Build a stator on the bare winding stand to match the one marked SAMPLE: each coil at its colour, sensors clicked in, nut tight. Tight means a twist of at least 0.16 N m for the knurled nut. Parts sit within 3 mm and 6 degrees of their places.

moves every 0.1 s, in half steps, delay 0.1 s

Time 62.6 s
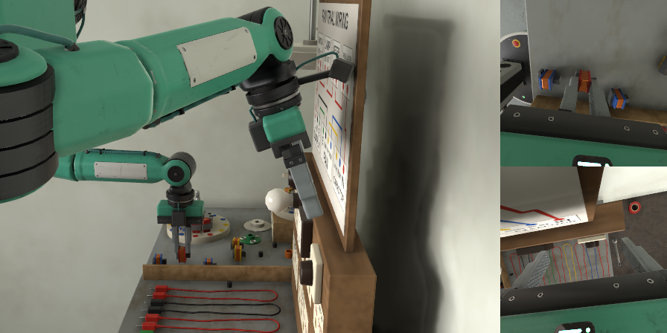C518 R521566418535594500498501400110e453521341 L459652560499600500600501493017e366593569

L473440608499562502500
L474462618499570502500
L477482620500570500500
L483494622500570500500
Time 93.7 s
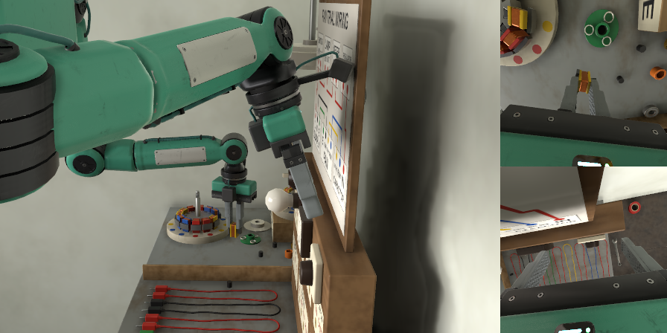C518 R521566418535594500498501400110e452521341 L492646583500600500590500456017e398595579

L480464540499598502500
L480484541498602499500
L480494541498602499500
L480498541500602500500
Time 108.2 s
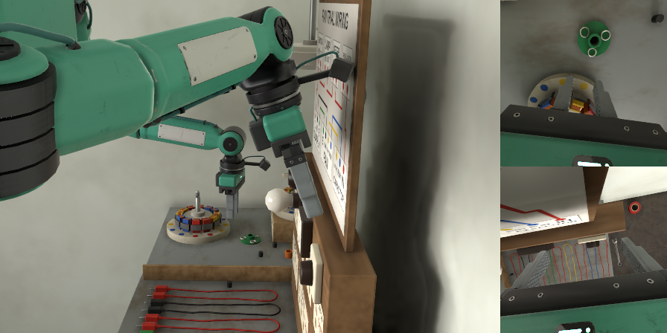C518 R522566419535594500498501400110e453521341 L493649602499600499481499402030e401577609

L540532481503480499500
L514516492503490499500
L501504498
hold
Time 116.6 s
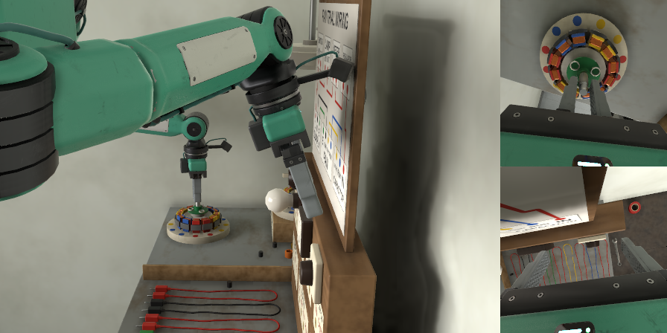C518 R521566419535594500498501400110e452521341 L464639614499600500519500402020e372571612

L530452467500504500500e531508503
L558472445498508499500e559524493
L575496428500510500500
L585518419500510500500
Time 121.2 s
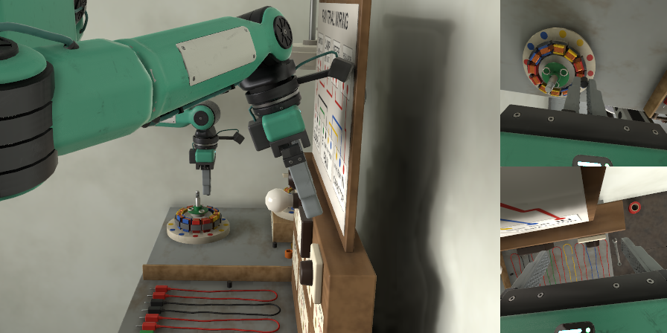C518 R521566419535594500498501400110e452521341 L470629603500600499500499400011e377568616

L452514552
L474532535
L489550517
L498562506
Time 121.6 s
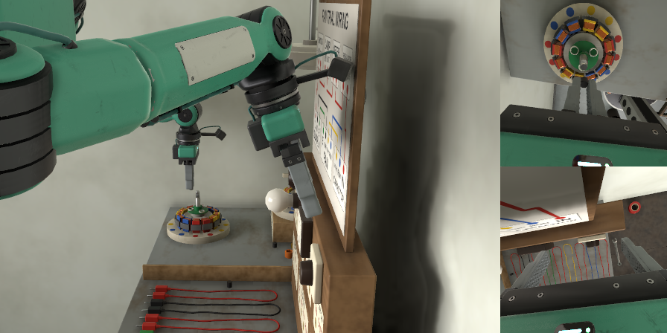C518 R521566419535594500498501400110e452521341 L459632614499600499500499400011e367562618

L498552499
L496532499
L498512499
L498502499
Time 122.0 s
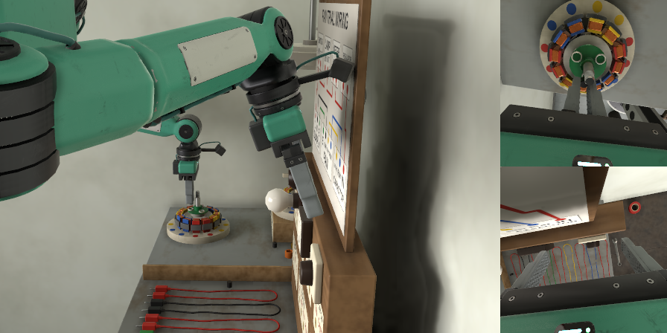C518 R522566419535594500498501400110e453521341 L459643615499600499500499400011e368565615

hold
hold
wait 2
L497498497
hold
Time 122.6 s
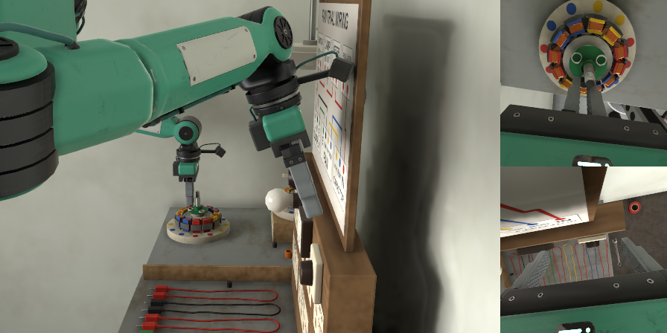C518 R521566419535594500498501400110e452521341 L459644615499600499500499400011e368566615

hold
hold
L499498497
L498502495
L496506494
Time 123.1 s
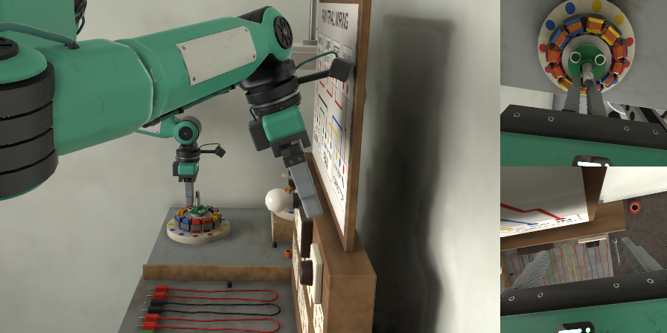C518 R521566419535594500498501400110e452521341 L459644615499600499500499400011e368566615

L497508497
L498510499
L498510499
L498508499
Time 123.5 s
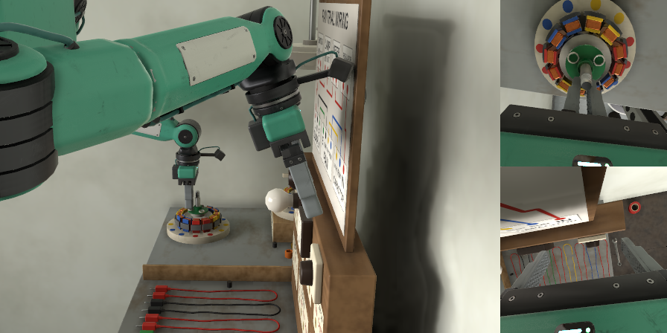C518 R521566419535594500498501400110e452521341 L458646614499600499500499400011e368567614

L496510499
L496514499
L496516499
hold
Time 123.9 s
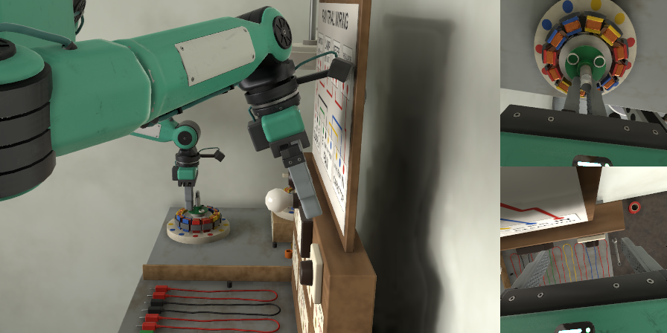C518 R521566418535594500498501400110e452521341 L458647614500600500500500400011e368567614

hold
hold
L496504499
L498498499
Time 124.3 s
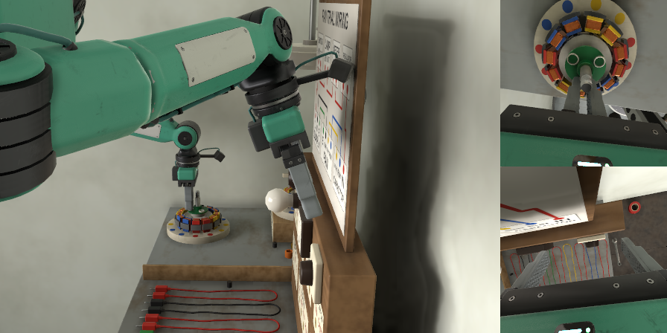C518 R521566418535594500498501400110e453521341 L458647614500600500500500400011e368567614

L498496499
hold
L498496499500504500500
L497496501500508500500
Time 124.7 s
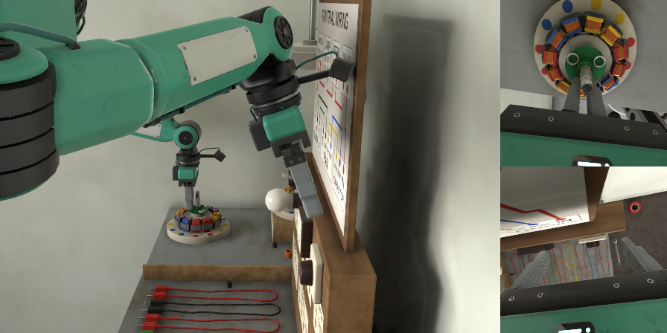C518 R521566419535594500498501400110e452521341 L459647614499600499500499400011e368567614

L497498501500510500500
L497498501500508500500
L497498501500504500500
L497498501500502500510
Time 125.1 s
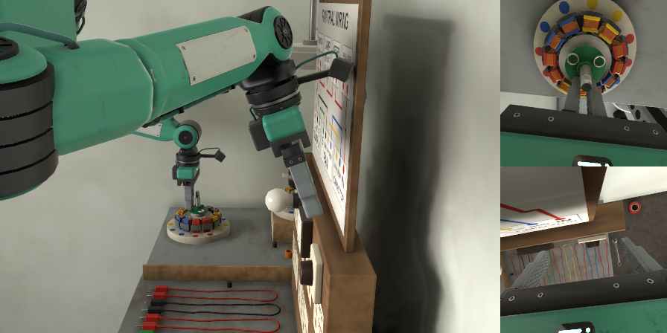C518 R521566419535594500498501400110e452521341 L458646614499600499493499400011e369566616

L498498499500502500509
hold
hold
L498496499
L498486499
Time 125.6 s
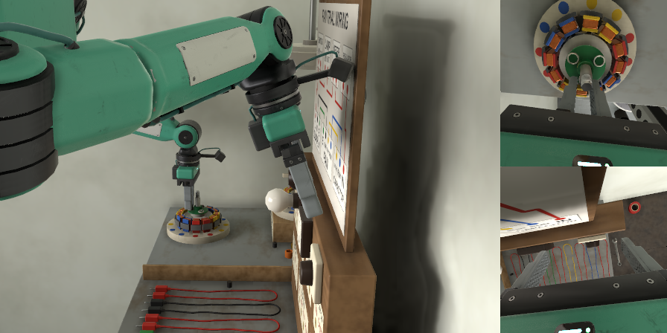C518 R521566419535594500498501400110e452521341 L458646615499600499492499400020e369565616

L498472499
L498452499e493490508
L500436496
L504442484500508500500
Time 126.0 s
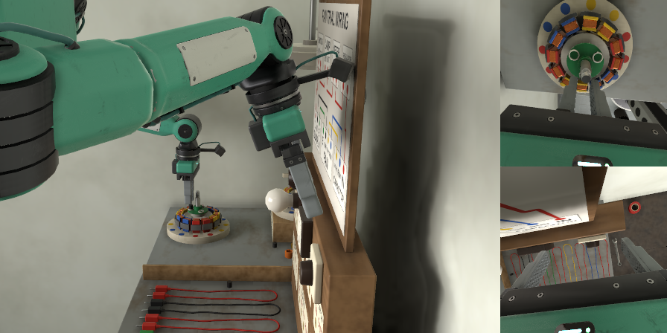C518 R521566419535594500498501400110e452521341 L458640615499600499492499400020e368564617

L513458471500518500500
L542476458500532500500
L571492448500546500500
L595498449500556500500
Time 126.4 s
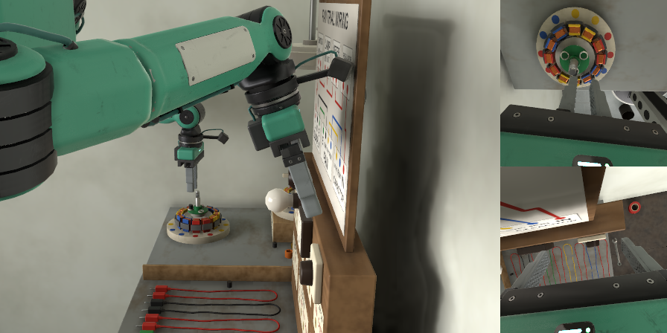C518 R521566419535594500498501400110e452521341 L463631609499600500478499402020e372561621

L606498453500562500500
L613498456498564499500e619528486
L615502459499562497500
L614516460499564497500
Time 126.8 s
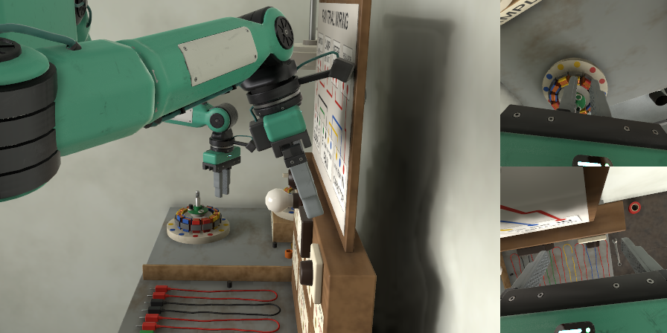C518 R522566419535594500498501400110e453521341 L487631598498600500437499422020e397565621

L612534466501562498500
L601560471501554498500
L585580473499546497500
L556584483499532497500
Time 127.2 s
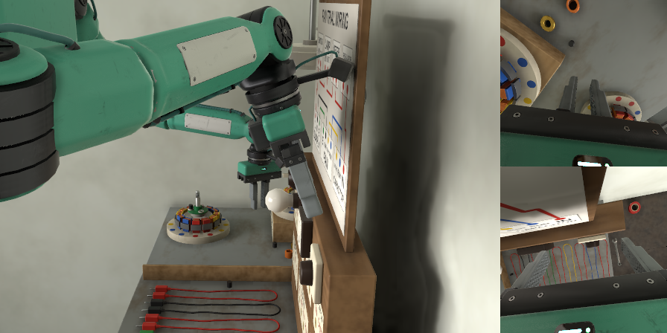C518 R521566419535594500498501400110e452521341 L512639590498600500409499459020e421571612

L530576490501518498500
L508554497
L496532499
L496516499
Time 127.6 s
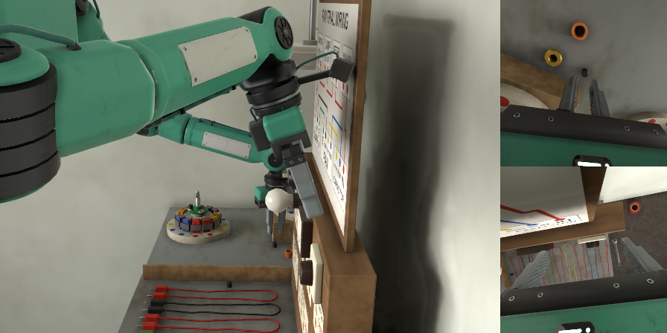C518 R521566419535594500498501400110e452521340 L521654587499600500403499475020e431575603

hold
hold
hold
L496506500
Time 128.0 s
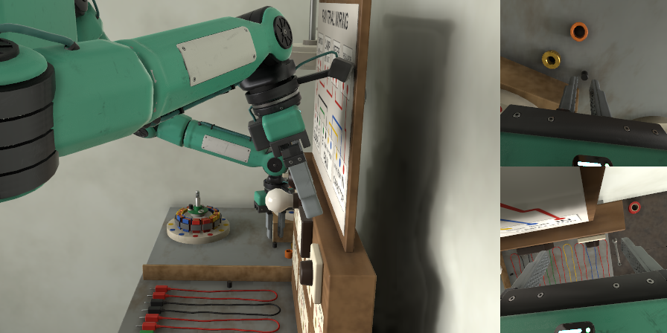C518 R521566419535594500498501400110e452521340 L521657587499600500403499474020e431575602

L496512500
L496516500
L497518501
L498516499
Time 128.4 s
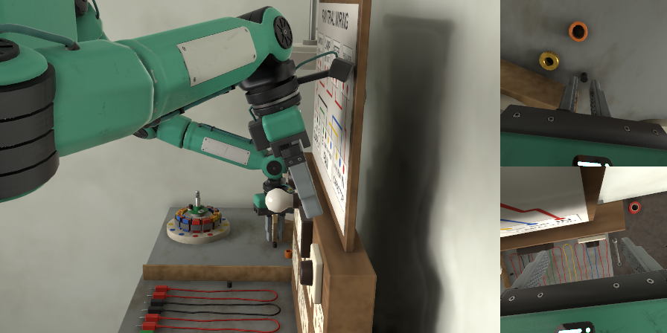C518 R521566419535594500498501400110e452521340 L520659587499600500403499474020e431576601

L499512497
L498506499
L497502501500500500480
hold
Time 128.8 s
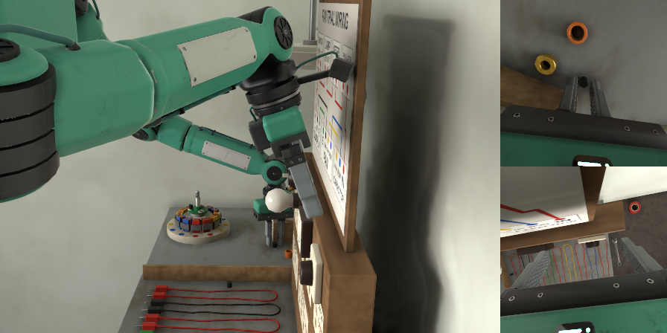C518 R521566419535594500498501400110e452521340 L520663587499600500403499474020e432577600

hold
hold
L498496499
L498488499
L497476501
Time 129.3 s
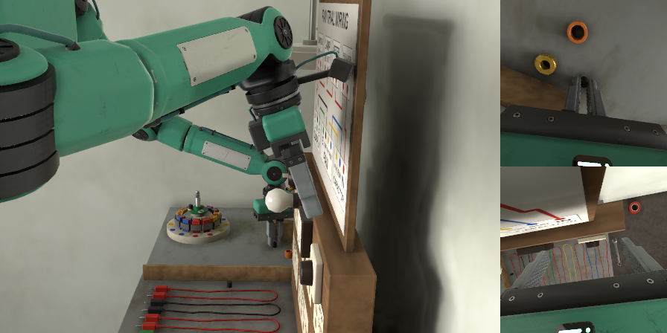C518 R521566419535594500498501400110e452521340 L520663587499600500403499474011e432577600

L497456501
L495436502500502500500
L481414510500506500500
L462402522500512500500
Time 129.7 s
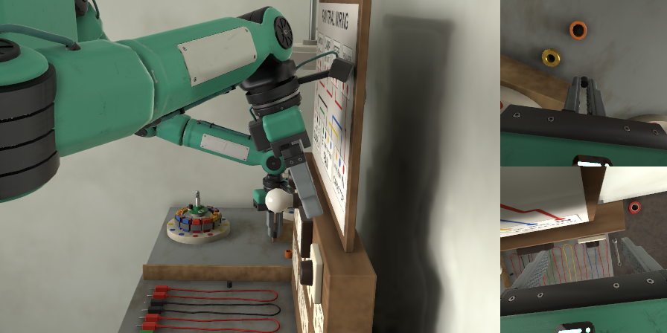C518 R521566419535594500498501400110e452521340 L520653588499600500403500475011e430574604

L436408538499522502500
L414422550497528501500
L400444558497532501500e417434577
L395462562499536502500e417424571
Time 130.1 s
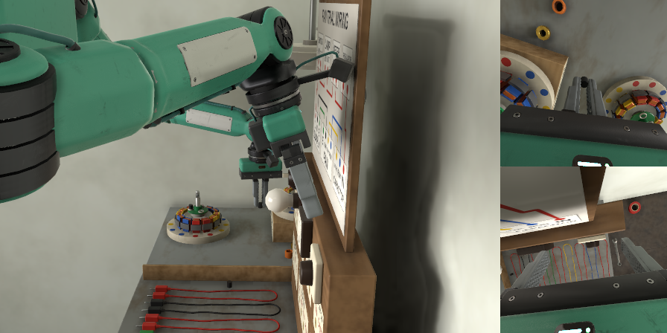C518 R521566419535594500498501400110e452521340 L507634596500600500401500489011e417564620

L394482564499538502500
L396494563500536500500
L400498560500534500500
L408500555500530500500
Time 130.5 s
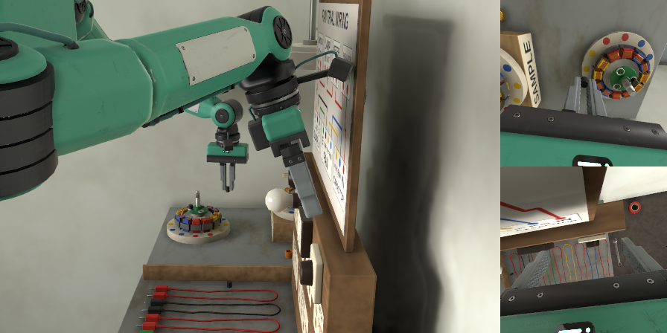C518 R521566419535594500498501400110e452521340 L485630610500600500401500516011e399544635

L430510542500524500500
L453522527499516502500
L474542511499508502500
L490556505
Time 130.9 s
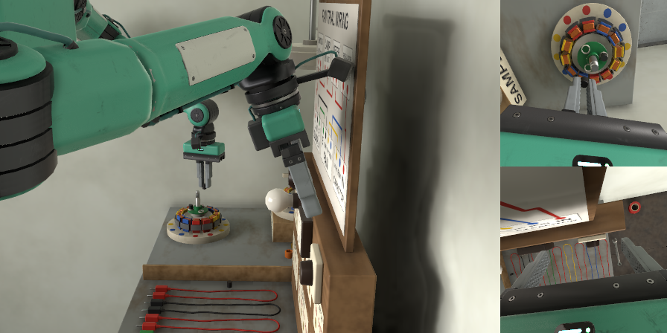C518 R521566419535594500498501400110e452521341 L469633620500600500406500534011e394526642

L496546500
L496530499
L499514497
hold
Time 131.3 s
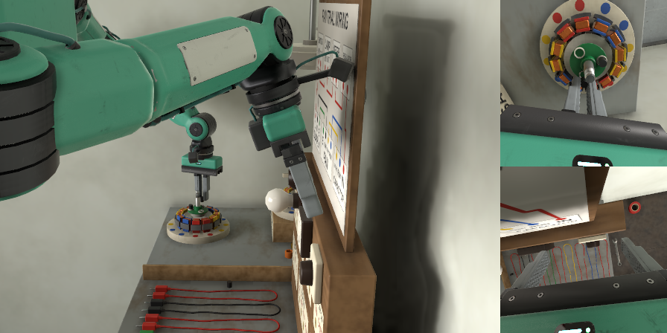C518 R521566419535594500498501400110e452521341 L468643620499600500406500535011e392535639

hold
hold
L498498499
L498502499503500499500
L498506499
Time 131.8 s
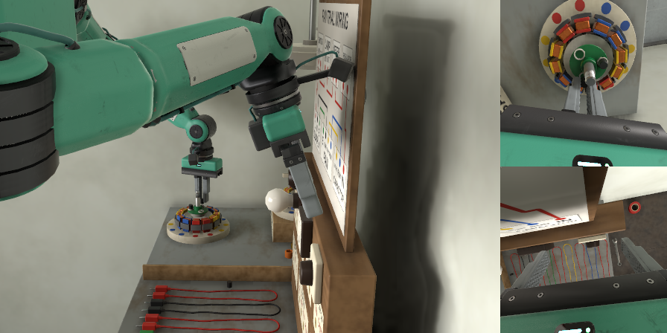C518 R521566419535594500498501400110e452521341 L468644620500600500406500535011e392536638

L498508499
L498508499
L498510499
L496510499
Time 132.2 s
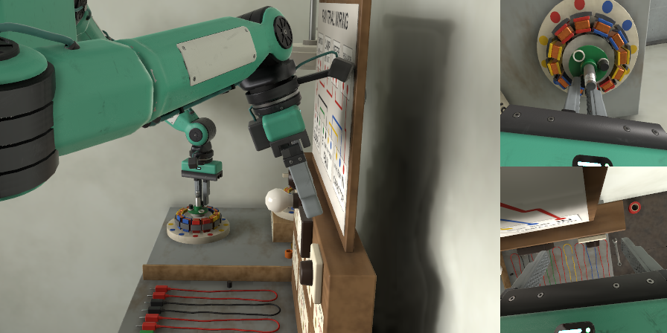C518 R521566419535594500498501400110e452521341 L468646620500600501406499535011e392538637

L496510499
L494514498e495520492
L494518498
hold
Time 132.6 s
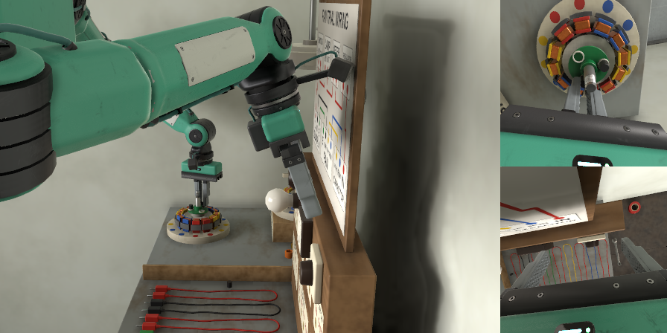C518 R521566418535594500498501400110e452521341 L468647620500600501406500535011e392540637

hold
hold
L496504499
L498498499
L498496499
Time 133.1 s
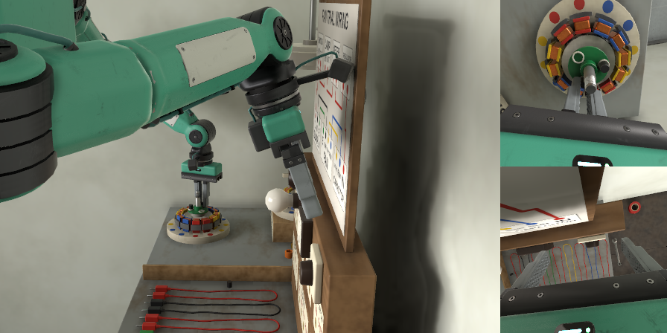C518 R521566419535594500498501400110e453521341 L468647620500600501406499535011e392540637

L498496499500500500510
L498496499500500500509
hold
hold
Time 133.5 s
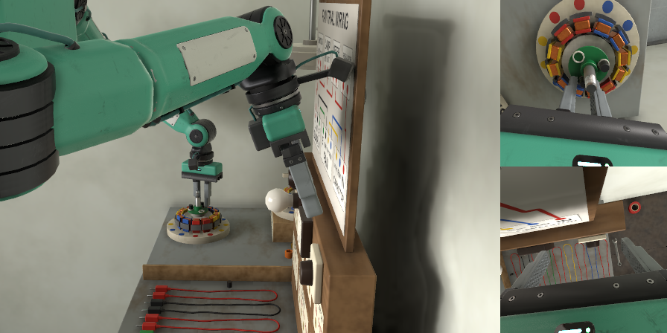C518 R521566419535594500498501400110e452521341 L468647620499600501406499535020e392540637

L498496499
L498486499
L498470499
L499446497
L500428496500496500500
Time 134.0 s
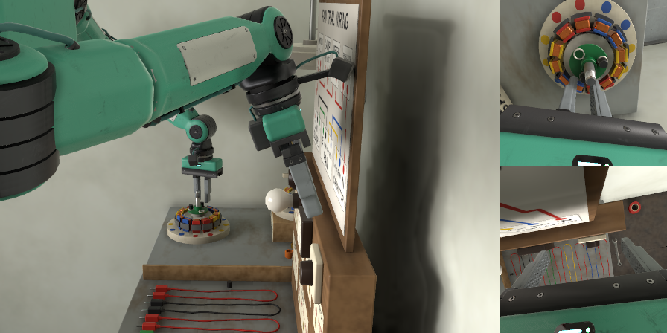C518 R521566419535594500498501400110e452521341 L468642620500600501406499535020e392537638

L506436483500480500500
L515454467500460500500
L522474444500434500500
L525490424500414500500e493590469
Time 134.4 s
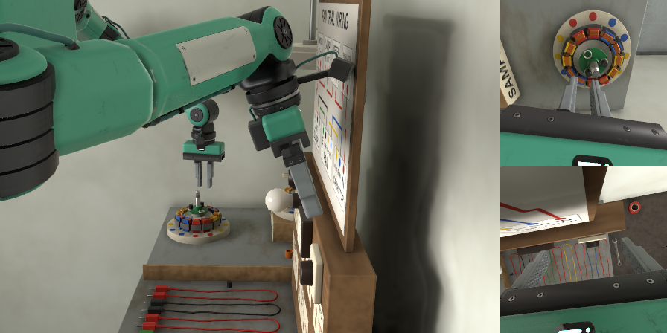C518 R521566419535594500498501400110e452521341 L471630616500600501401500513020e394528641

L525498413500404500500e493610457
L523498408500398500500e499612446
L521498407500396500500e505610438
L521500407501396498500
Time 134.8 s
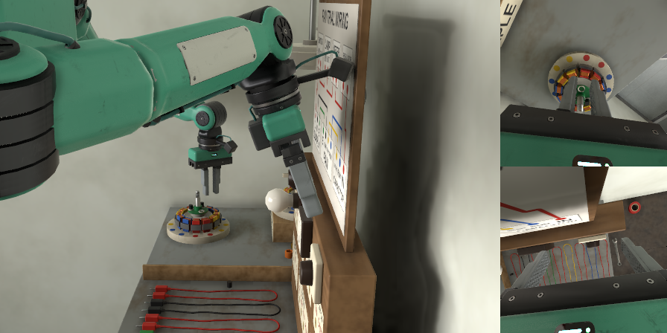C518 R521566419535594500498501400110e452521341 L477629596499600501418500443020e392549632

L519500407501396498500
L519498407500396500500
L519498407500396500500
L519500407501398498500
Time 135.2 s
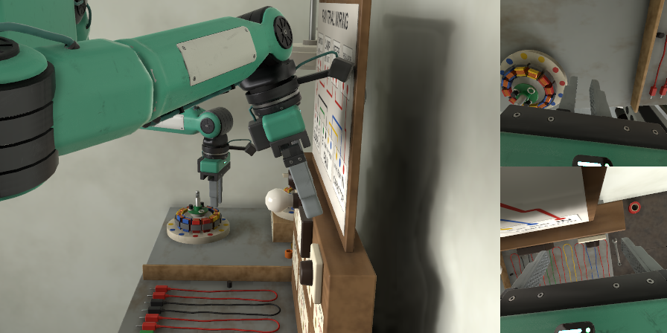C518 R521566419535594500498501400110e452521341 L481629576499600501484500401020e395572615

L517500406501396498500
L517504406498396499500
L519518407498396499500
L516538408500396500500
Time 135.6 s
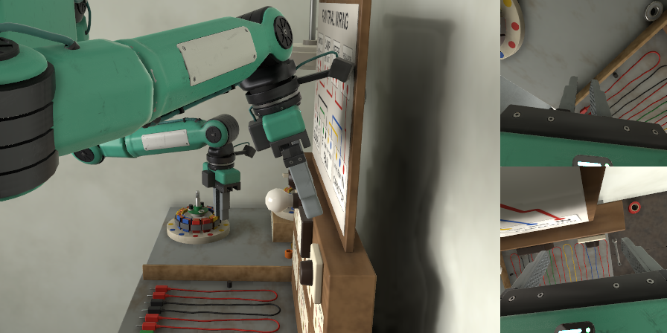C518 R521566419535594500498501400110e452521341 L486630555499600500559500419020e398590590

L516564414501402498500
L515584422501412498500
L509588443501436498500
L505582465501458498500
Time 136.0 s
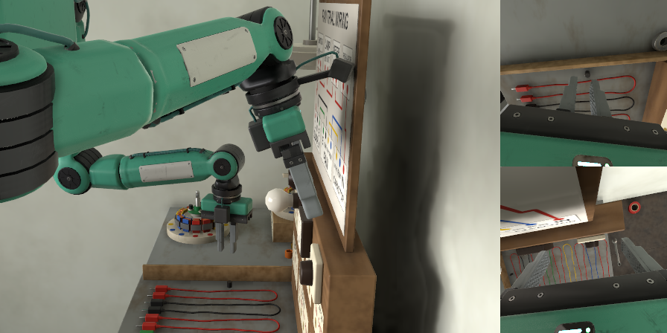C518 R521566418535594500498501400110e452521341 L489645535499600500597501477020e398600559

L501562485501478498500
L499536497
L499516504
hold
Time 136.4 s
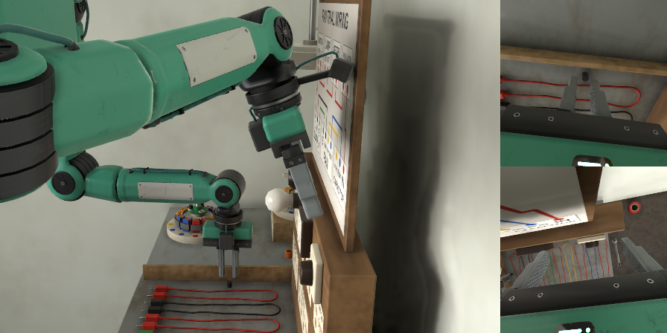C518 R521566418535594500498501400110e452521341 L490657532499600500600501491020e398601549

hold
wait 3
L499500504
hold
hold
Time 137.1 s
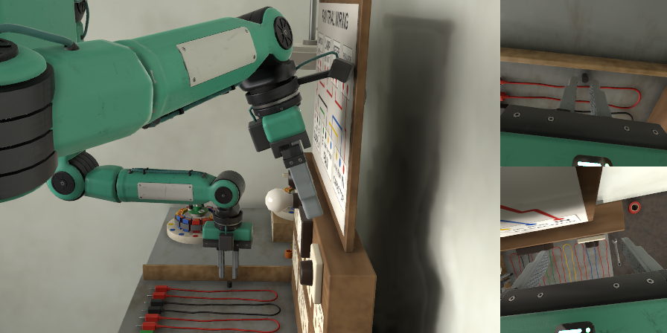C518 R521566418535594500498501400110e452521341 L490657532499600500600501491020e397601550

hold
L500500500
L501502498499500502500
L501506496
L501510496
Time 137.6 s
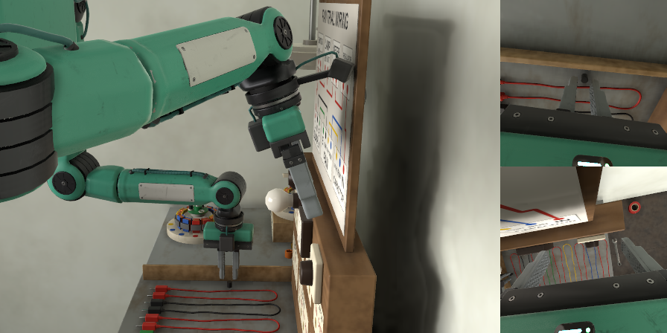C518 R521566418535594500498501400110e452521341 L490658532498600500600502491020e398601550

L499514497
L497514501
L499512502
L499510502
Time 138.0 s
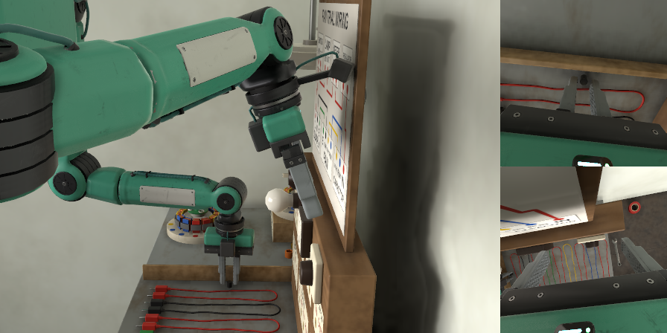C518 R521566418535594500498501400110e452521341 L491661531498600500600502491020e399601549

L497508501
L497504503498500499480
hold
hold
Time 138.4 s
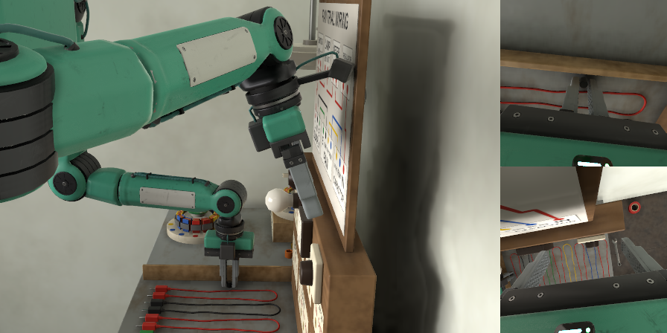C518 R521566418535594500498501400110e452521341 L491663532499600499600501491011e399601549

hold
hold
L498488499
L497472501
L496448509500498500500e502502511
